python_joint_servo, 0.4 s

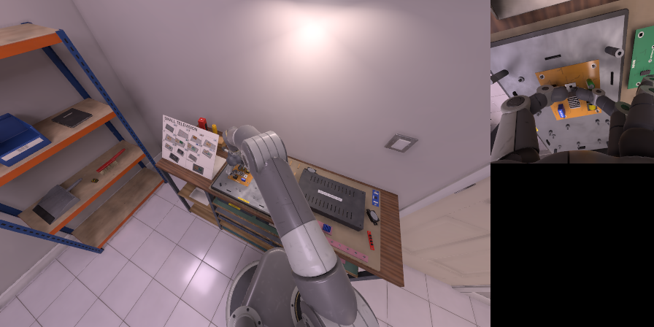R joints -53 61 -5 70 -13 59 47, 506 509 918, 2 -4 -100, 97 -24 3, 12, tips 0 -19 158, 30 123 159, 0 17 160, -30 124 157. Torso joints 880. Base. Head 28 52. Camera 6 192 1742, 54 29 -79, 47 -88 0
arm.servo_j([-0.923, 1.063, -0.091, 1.216, -0.234, 1.032, 0.818])
arm.gripper.move(0.012)
arm.move_thumb(0.000, -0.019, 0.158)
arm.move_index(0.030, 0.123, 0.159)
arm.move_middle(0.000, 0.017, 0.160)
arm.move_ring(-0.030, 0.124, 0.157)
torso.move(0.880)
base.move(0.000, 0.000, 0.000)
head.move(0.488, 0.907)

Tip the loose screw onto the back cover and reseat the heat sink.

arm.servo_j([-0.925, 1.054, -0.094, 1.219, -0.233, 1.040, 0.827])
arm.gripper.move(0.015)
arm.move_thumb(0.000, -0.023, 0.158)
arm.move_index(0.030, 0.126, 0.156)
arm.move_middle(0.000, 0.021, 0.160)
arm.move_ring(-0.030, 0.124, 0.158)
head.move(0.485, 0.907)
